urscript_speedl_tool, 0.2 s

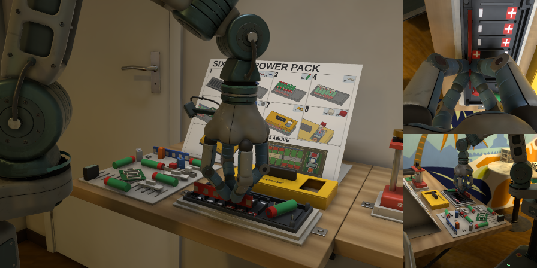R 62 243 574, 0 100 1, 98 0 21, 6, tips 0 -13 156, 13 0 157, 0 13 156, -13 0 156. Base. Camera 1095, 0 24 97, 100 -2 0

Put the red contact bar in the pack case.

speedl(in_tool([-0.002, 0.003, 0.006, 0.00, 0.00, 0.00]), a=5)
rq_move(255)
set_thumb([0.000, 0.000, 0.000])
set_index([0.000, 0.000, 0.000])
set_middle([0.000, 0.000, 0.000])
set_ring([0.000, 0.000, 0.000])
set_base([0.000, 0.000, 0.00])
